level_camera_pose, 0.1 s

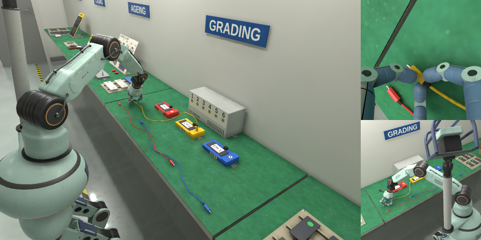R -308 668 1384, -32 87 37, 56 49 -67, 12, tips 0 -15 130, 12 5 132, -12 6 132. Base. Camera 686, 1 50 86, 100 -2 0
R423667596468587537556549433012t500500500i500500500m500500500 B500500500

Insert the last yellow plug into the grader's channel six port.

R423667596468587537556549433000t500501500i496499497m505499497
